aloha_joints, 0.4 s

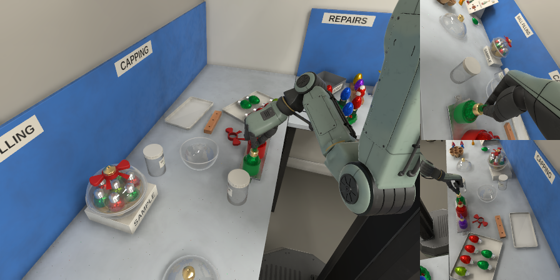R joints 72 -17 119 40 -93 -102, 294 -221 141, 16 -24 -96, 86 51 1, 0, tips 19 47 149, 23 60 150, 8 53 78, -13 51 69. Torso joints 817. Base. Camera 275 452 713, 20 -74 -64, -97 -25 -1
[1.248, -0.302, 2.072, 0.704, -1.624, -1.782, 0.00, 0.019, 0.047, 0.149, 0.023, 0.060, 0.150, 0.008, 0.053, 0.078, -0.013, 0.051, 0.069, 0.817, 0.000, 0.000, 0.000]

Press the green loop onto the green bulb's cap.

[1.248, -0.301, 2.072, 0.703, -1.623, -1.783, 0.00, 0.021, 0.055, 0.147, 0.024, 0.054, 0.148, 0.008, 0.053, 0.078, -0.013, 0.051, 0.069, 0.817, 0.000, 0.000, 0.000]
